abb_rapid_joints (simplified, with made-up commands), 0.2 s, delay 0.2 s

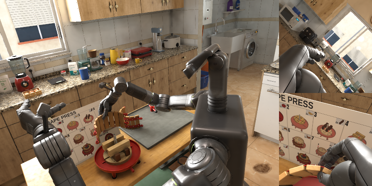R joints 69 25 -37 86 47 -93 76, 615 -129 1056, 4 56 -83, 86 -44 -25, 7, tips 16 36 124, 24 56 125, 7 59 126, -10 43 56, -22 42 50. L joints 59 41 -1 102 73 -59 77, 543 262 1353, 36 -93 2, -92 -36 -16, 96, tips 15 12 123, 21 -106 124, 4 -106 125, -13 -107 122, -28 -104 102. Torso joints 292. Base. Camera 13 671 1622, 37 -83 -41, -93 -36 -10
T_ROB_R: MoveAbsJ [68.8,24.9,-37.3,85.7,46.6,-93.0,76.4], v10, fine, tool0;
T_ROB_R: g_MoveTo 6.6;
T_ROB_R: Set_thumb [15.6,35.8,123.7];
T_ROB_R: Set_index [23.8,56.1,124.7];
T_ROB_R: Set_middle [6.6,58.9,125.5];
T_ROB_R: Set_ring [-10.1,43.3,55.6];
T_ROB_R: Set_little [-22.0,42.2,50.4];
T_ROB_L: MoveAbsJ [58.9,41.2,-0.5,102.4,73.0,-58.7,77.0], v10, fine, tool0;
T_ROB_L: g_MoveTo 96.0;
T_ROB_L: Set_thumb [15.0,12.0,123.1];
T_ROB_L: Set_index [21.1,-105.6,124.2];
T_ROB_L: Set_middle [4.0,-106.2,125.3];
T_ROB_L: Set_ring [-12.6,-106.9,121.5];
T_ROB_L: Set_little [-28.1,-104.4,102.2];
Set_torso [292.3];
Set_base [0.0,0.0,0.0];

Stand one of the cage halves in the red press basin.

T_ROB_R: MoveAbsJ [66.0,24.6,-37.5,88.2,47.7,-91.5,74.9], v60, fine, tool0;
T_ROB_R: g_MoveTo 0.0;
T_ROB_R: Set_thumb [17.8,45.0,120.8];
T_ROB_R: Set_index [23.3,53.7,123.9];
T_ROB_R: Set_middle [5.9,52.1,122.5];
T_ROB_R: Set_ring [-10.2,43.5,55.4];
T_ROB_R: Set_little [-21.6,42.2,50.3];
